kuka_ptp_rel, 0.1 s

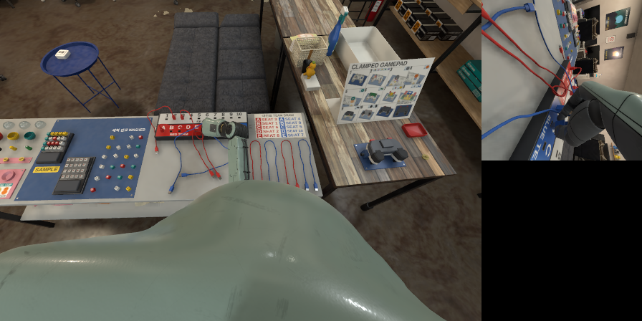R joints -16 13 86 38 -58 -104, 652 277 64, 67 11 -74, -13 99 3, 1, tips 16 42 148, 21 70 150, 9 54 76, -14 51 68. Torso joints 630. Base. Camera 91 14 861, 46 11 -88, 23 -97 0

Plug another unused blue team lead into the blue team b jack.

PTP_REL {A1 0.52, A2 0.44, A3 -0.36, A4 0.74, A5 -1.41, A6 -1.11}
GRIP(0.4)
SET_thumb({thumb_x 0.4, thumb_y 0.8, thumb_z -0.9})
